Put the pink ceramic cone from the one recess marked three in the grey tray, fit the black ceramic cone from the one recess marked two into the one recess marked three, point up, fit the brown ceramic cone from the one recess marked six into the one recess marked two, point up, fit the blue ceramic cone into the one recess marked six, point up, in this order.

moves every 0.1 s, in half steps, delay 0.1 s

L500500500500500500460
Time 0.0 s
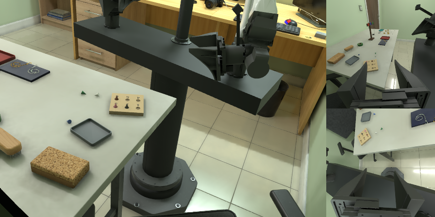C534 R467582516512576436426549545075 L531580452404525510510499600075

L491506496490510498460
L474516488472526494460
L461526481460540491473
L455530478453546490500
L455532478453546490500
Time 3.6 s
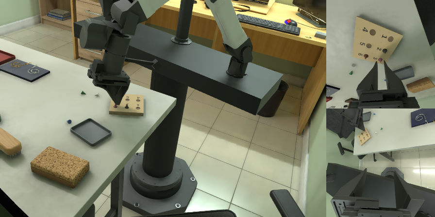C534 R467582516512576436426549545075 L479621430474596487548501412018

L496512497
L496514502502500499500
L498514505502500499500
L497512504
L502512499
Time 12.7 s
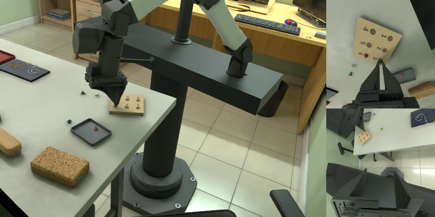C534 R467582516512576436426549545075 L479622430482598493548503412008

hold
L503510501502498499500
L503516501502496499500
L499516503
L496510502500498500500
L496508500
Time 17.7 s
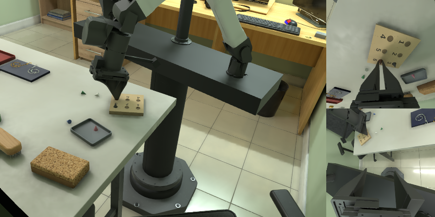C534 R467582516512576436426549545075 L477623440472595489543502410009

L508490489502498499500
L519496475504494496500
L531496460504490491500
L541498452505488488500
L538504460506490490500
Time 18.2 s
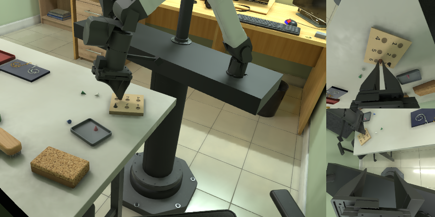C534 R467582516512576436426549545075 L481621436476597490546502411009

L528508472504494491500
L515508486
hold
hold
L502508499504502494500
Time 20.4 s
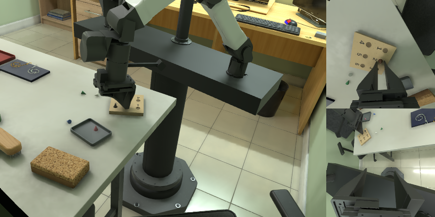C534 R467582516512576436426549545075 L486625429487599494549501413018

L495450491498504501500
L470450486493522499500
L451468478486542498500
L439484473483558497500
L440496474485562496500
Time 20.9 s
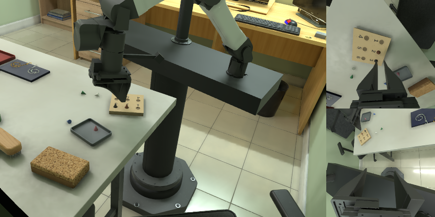C534 R467582516512576436426549545075 L480616426487599490531495405018

L442502473484564495500
L444504473482564496500
L444504473482564496500
L444506473482562496500
L443510471482564496500
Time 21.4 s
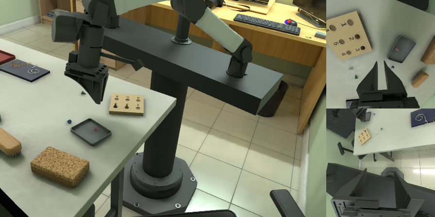C534 R467582516512576436426549545075 L467616420482597485482481403018

L444512470482564496500
L444520470482564496500
L449528474484560495500
L470542486490540494500
L493548499498516492500
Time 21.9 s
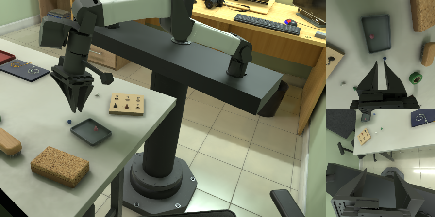C534 R467582516512576436426549545075 L450619411472594480434466433018

L502536504
hold
L502514508
hold
hold
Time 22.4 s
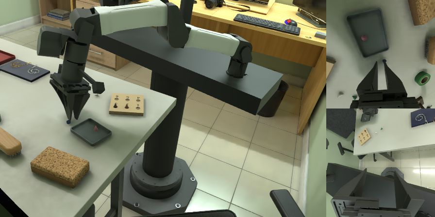C534 R467582516512576436426549545075 L451624411475595481431469435018

hold
hold
L497500495498508501500
L496498488496516502500
L493496490496520502500
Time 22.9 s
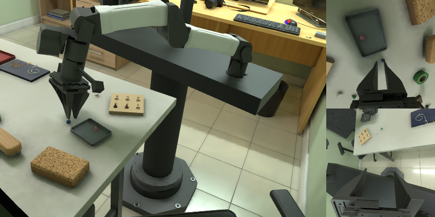C534 R467582516512576436426549545075 L451625410474595481429468438018

L490490489496518504500
L490500489
L495512491498504501500
L497510495
hold
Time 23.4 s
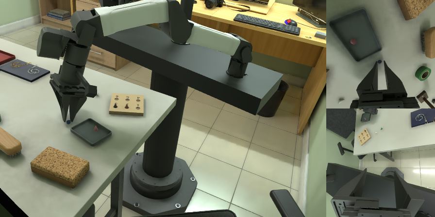C534 R467582516512576436426549545075 L449626409471594482423466446018

hold
hold
L502502499500500500500
L500498500
L505498497
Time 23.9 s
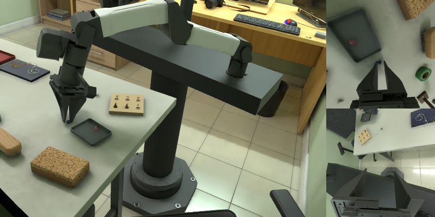C534 R467582516512576436426549545075 L448626409471594482423465446018

L507500496
hold
hold
L502500499500500500497
L502498499
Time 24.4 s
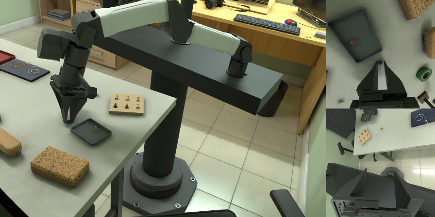C534 R467582516512576436426549545075 L449626409471594482423465446018

L500498500500500500497
L502498499
L502496495498500501497
hold
L501496497
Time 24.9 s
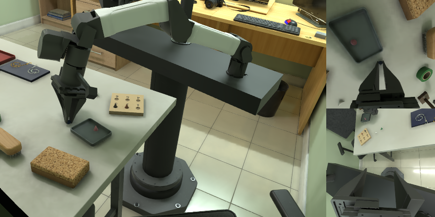C534 R467582516512576436426549545075 L449626409471594481423465446011

L499490498
L500480496
L498462501
L505456511500500500500
L532470537505502493500
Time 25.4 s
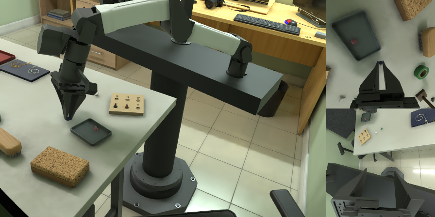C534 R467582516512576436426549545075 L449622409470594481423465446011

L559482564509506487500
L572484580511508486500
L568482577510506488500
L569486575510506488500
L574492575511506486500
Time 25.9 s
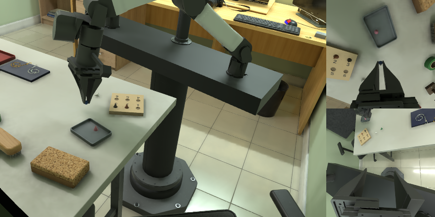C534 R467582516512576436426549545075 L463619424481598490418479448011

L575500577510506484500
L568508573510506484500
L552516554508504489500
L534518532504502496500
L519512515
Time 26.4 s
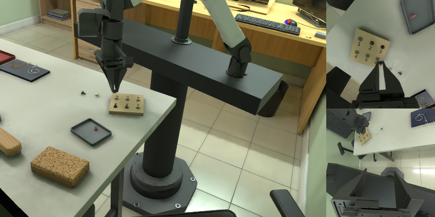C534 R467582516512576436426549545075 L480620442493600499413494451011

hold
hold
hold
L497506504500500500500
L500516504
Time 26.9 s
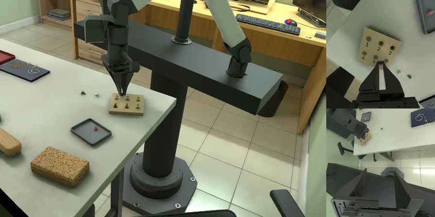C534 R467582516512576436426549545075 L482622443494600499413495451011

L503520505
L504518504501500497500
L502512504
hold
L499506503
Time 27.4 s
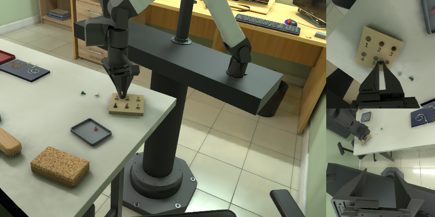C534 R467582516512576436426549545075 L482624443495600500413495451011

hold
hold
L499506503500500500507
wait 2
L502506504
L502504504493500495500
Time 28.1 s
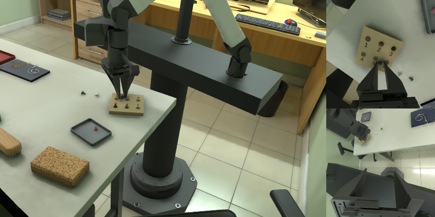C534 R467582516512576436426549545075 L482624443494600499413495451018

L501500502480502488500
L501496502471504483500
L499496503470504484500
L499498503470504484500
L499500503467504483500
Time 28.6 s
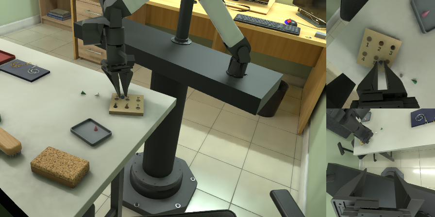C534 R467582516512576436426549545075 L482624444505598481411495454018

L499500503473504487500
hold
hold
hold
L503506496499500498500
L506512495
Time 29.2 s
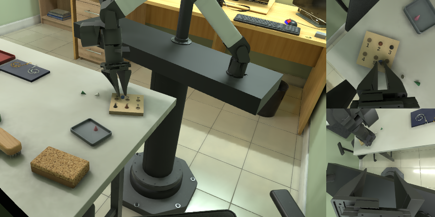C534 R467582516512576436426549545075 L483624444511594467410496456018

L505514497
L504512496
hold
hold
L504508496501498497497
L504508496501498497496
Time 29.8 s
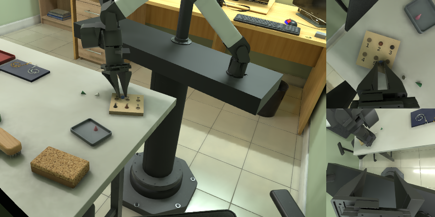C534 R467582516512576436426549545075 L483625443512594467410496457016

hold
L501508497500500500497
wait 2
L503502496
L499492498501500502500
L496482500501496506500
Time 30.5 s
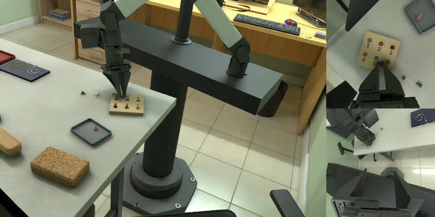C534 R467582516512576436426549545075 L483625443512594467410496456011

L495476498505486515500
L495476498509472527500
L495482498514462536500
L496488500516456541500
L496492502519454542500
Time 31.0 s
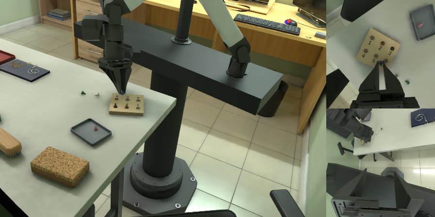C534 R467582516512576436426549545075 L482621443497597476426482435011

L496494502519454542500
L496494500519454542500
L496494500517454543500
L496492500517454543500
L497492499518454545500
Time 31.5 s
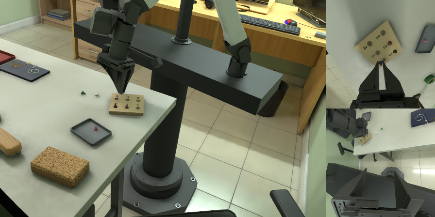C534 R467582516512576436426549545075 L481620443469594485466474410011

L497494499518454545500
L498496501517454543500
L496494502519454542500
L497494499518454545500
L499492498518452545500
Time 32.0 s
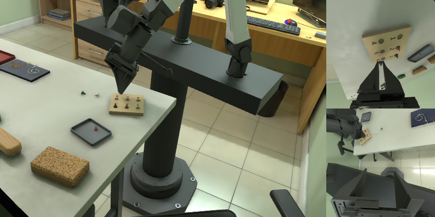C534 R467582516512576436426549545075 L480619443446582482508483402011

L498496501516458541500
L494498505513466534500
L495500507509478522500
L498498501505488513500
L498496501
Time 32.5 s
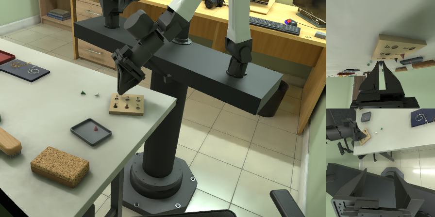C534 R467582516512576436426549545075 L480619444432568472539501408011

L498496501501500502500
L500496500
hold
L498500501
L500510500500498500500
L501516502502498499500
L502518499
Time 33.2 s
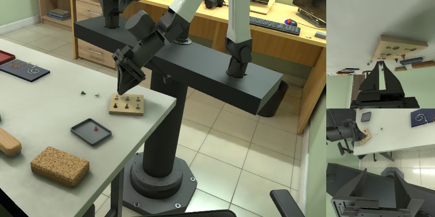C534 R467582516512576436426549545075 L479620444431567472539502408011

L502514504
L504512503
hold
hold
L504506503502500499507
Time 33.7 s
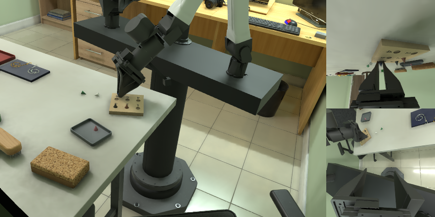C534 R467582516512576436426549545075 L479622444431567472540502408011

hold
L502508504
hold
L503496501502500495500
L501476497503500492500
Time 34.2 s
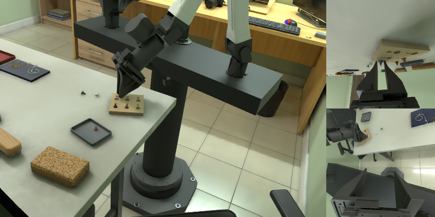C534 R467582516512576436426549545075 L480622444432568472540502408018

L498472496510500479500
L497486499519500459500
L496500497525500443500
L500506496525500438500
L505508497521500449500
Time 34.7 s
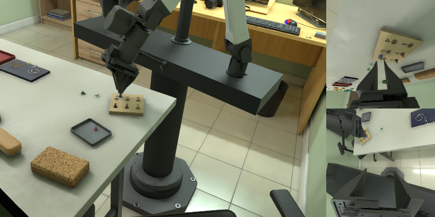C534 R467582516512576436426549545075 L479619444456588483540502408018

L509506500512500471500
L507504501
hold
hold
L499508498502498499490
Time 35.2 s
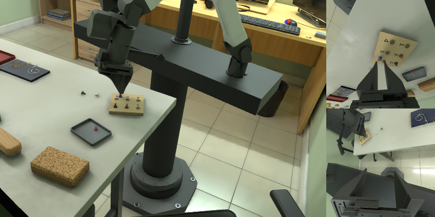C534 R467582516512576436426549545075 L480620444472595489540502409018

L500514500
L501514502
L502512499
L504512496
L504512500
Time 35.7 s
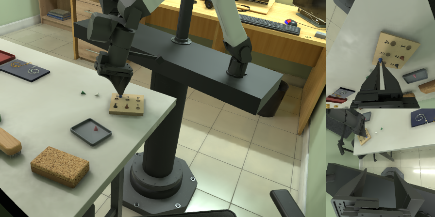C534 R467582516512576436426549545075 L480622444472596489541502409007

L511520504502500495500
L521530505502500490500
L521530503
L521526501
L513516498502498495500
L505506497501500497500
L504504498499500498500
L504504498
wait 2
L501496497500500500500
L501488497
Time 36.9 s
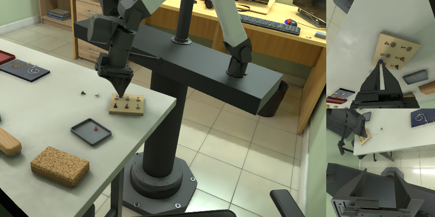C534 R467582516512576436426549545075 L480623444472596489541502409007

L499484498498500501500
L496482496498500501500
L493488486503500496500
L488496481506500490500
L487506479506500486500
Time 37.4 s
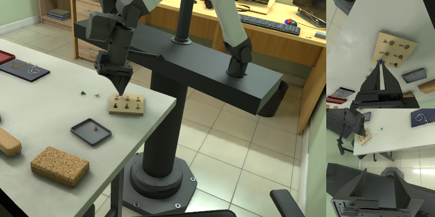C534 R467582516512576436426549545075 L480621442476597491541502409007

L490510485506500486500
L496508493
hold
L502504499501500497500
hold
